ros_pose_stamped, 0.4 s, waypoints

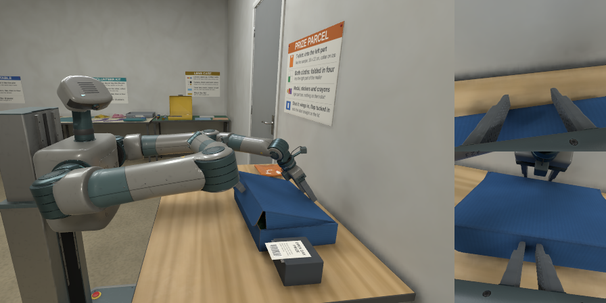R 616 32 894, 66 3 -75, 5 -100 0, 21. L 919 48 843, 59 3 -81, 5 -100 0, 79. Base. Camera 437 -907 1302, 12 96 -26, 99 -12 1
right_pose: {position: {x: 0.6160, y: 0.0320, z: 0.8940}, orientation: {x: -0.936, y: -0.026, z: -0.351, w: 0.008}}
right_gripper: {position: 0.0207}
left_pose: {position: {x: 0.9190, y: 0.0475, z: 0.8432}, orientation: {x: -0.950, y: -0.025, z: -0.312, w: 0.008}}
left_gripper: {position: 0.0794}
base: {forward: 0.0000, left: 0.0000, turn_left: 0.000}

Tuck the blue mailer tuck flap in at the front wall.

right_pose: {position: {x: 0.6279, y: 0.0305, z: 0.8960}, orientation: {x: -0.934, y: -0.021, z: -0.357, w: 0.009}}
left_pose: {position: {x: 0.9129, y: 0.0460, z: 0.8393}, orientation: {x: -0.954, y: -0.026, z: -0.297, w: 0.006}}
base: {forward: 0.0003, left: 0.0000, turn_left: 0.000}
